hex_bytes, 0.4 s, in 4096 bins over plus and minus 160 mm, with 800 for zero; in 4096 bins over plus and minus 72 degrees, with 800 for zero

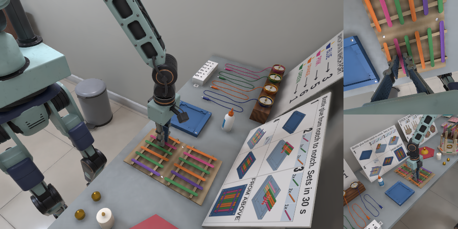R -11 572 470, -1 100 -1, -53 -1 -85, 14. Base. Camera 606, 2 69 72, 100 -3 0

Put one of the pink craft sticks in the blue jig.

8017FF806800800800F05800800800
